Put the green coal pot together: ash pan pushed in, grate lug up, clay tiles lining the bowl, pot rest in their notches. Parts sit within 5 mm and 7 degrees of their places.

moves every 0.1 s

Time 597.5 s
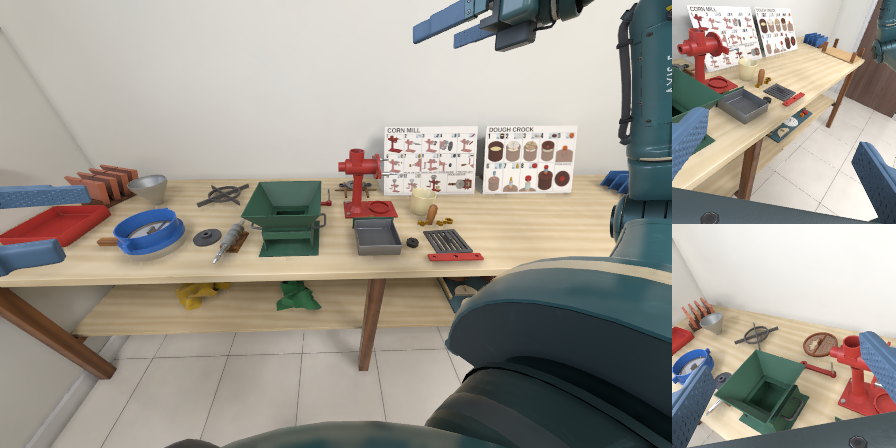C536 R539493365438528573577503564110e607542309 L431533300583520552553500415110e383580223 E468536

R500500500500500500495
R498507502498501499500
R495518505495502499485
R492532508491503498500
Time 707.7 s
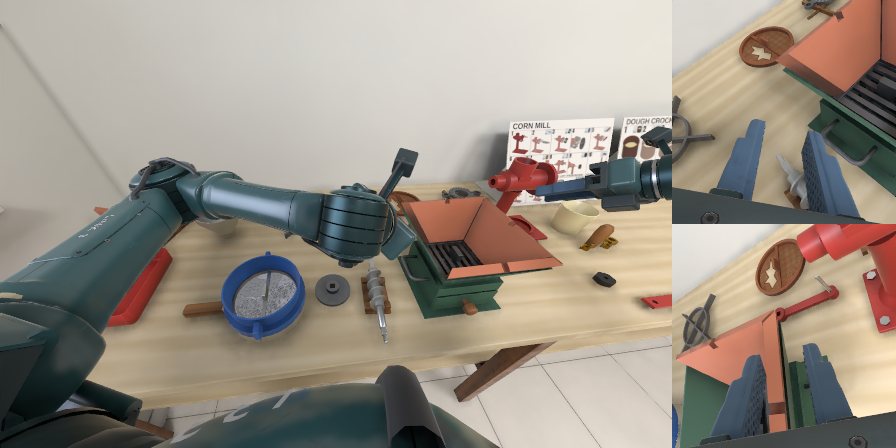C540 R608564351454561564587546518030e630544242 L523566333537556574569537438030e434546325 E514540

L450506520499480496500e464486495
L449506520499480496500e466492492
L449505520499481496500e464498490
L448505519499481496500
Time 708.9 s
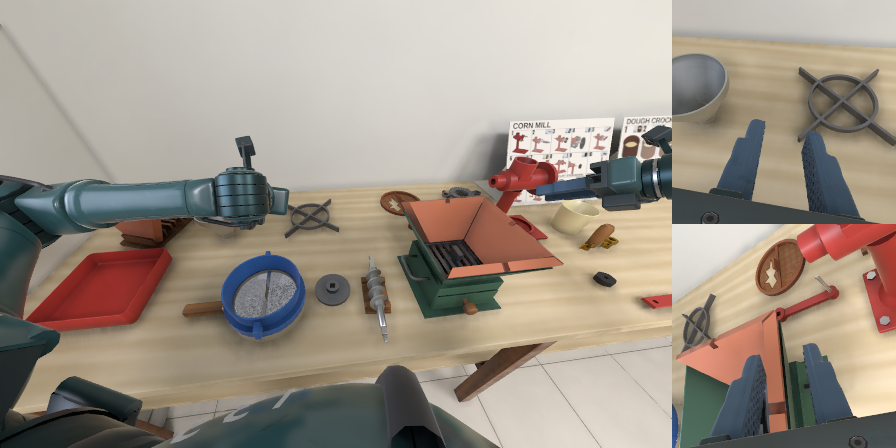C540 R608564351454561564587546518030e630544242 L457571357480557580597520511030e392544306 E514540

L445502514501481497500
L445503514501481497500
L445503513500481496500
L445504512500481495500e484495480
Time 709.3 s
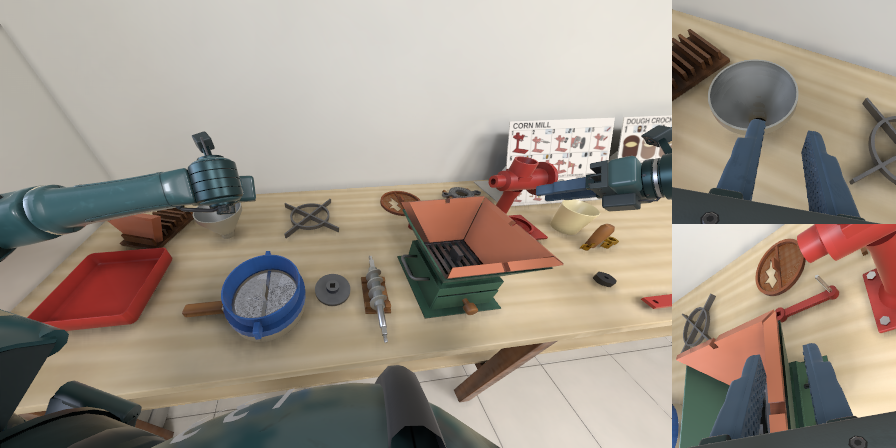C540 R608564351454561564587546518030e630544242 L434572363461558572592515537030e384544297 E514540

L446504510500481495500
L446504510500481495500
L447505510500481495500
L447505509500481495500
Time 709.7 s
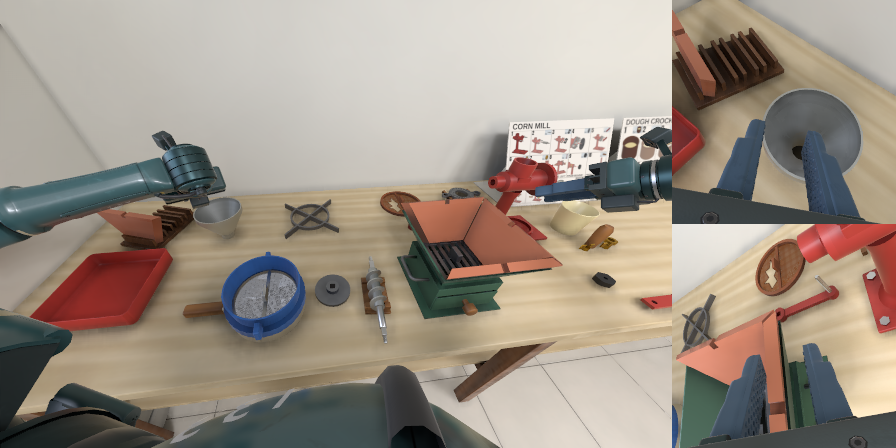C540 R608565351454561565587546518030e630544242 L411575368448562559579508561030e379543290 E514540

L447506508500481495500
L447506508499481495500
L448506508499481495500
L449506508500482495500
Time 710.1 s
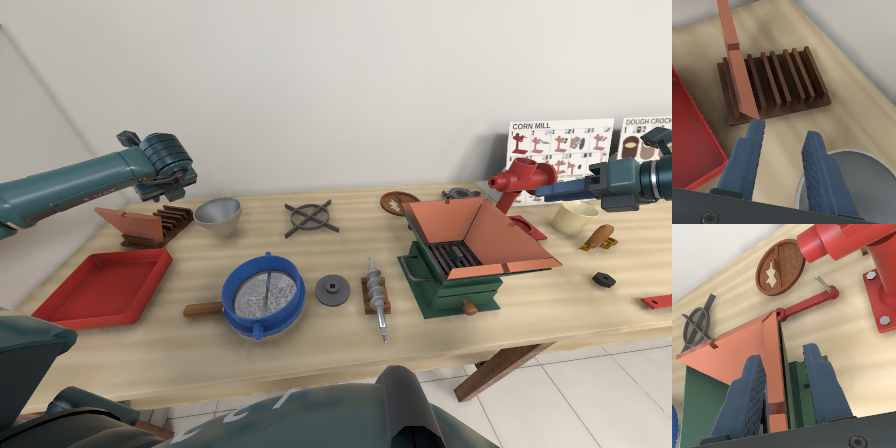C540 R608565351454561565587546518030e630544242 L389578372438567542559504580030e377543287 E514540

L449506507500482495500
L449506507500482495500
L452506507500483495500
L457506506500484495500e506499510
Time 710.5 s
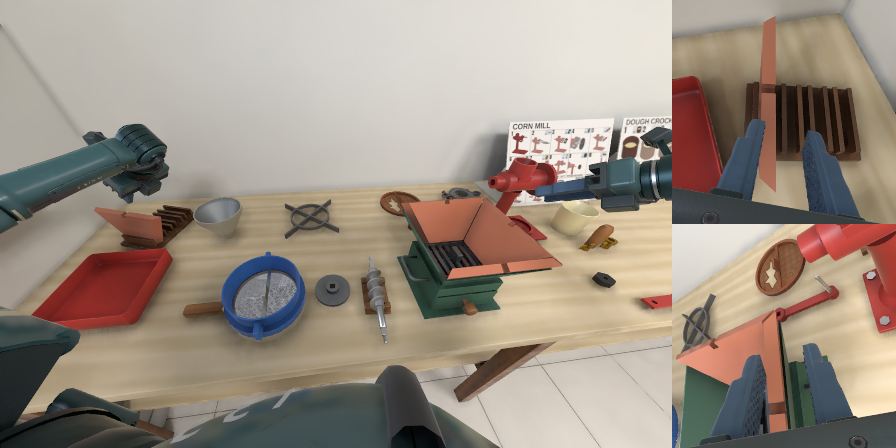C540 R608565351454561565587546518030e630544242 L370580375435571527540501592030e379544289 E514540

L465505505500487496500e506497509
L474503504500491497500
L487502502500495499500
L496500501
